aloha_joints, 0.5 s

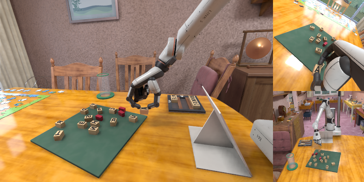R joints 31 19 119 51 36 -89, 572 -165 90, -4 19 -98, 100 4 -4, 16, tips 24 40 155, 25 91 157, 9 64 89, -14 60 80, -31 59 72. Torso joints 578. Base. Camera 471 361 376, 23 -91 -35, -97 -23 -4
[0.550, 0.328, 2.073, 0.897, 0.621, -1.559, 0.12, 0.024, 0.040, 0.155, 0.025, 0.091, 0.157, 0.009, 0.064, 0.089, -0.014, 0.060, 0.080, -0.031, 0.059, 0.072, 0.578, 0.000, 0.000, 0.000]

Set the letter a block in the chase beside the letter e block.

[0.859, 0.403, 1.951, 0.656, 0.868, -1.718, 0.01, 0.025, 0.056, 0.148, 0.027, 0.076, 0.149, 0.009, 0.064, 0.090, -0.014, 0.060, 0.080, -0.030, 0.059, 0.072, 0.578, 0.000, 0.000, 0.000]
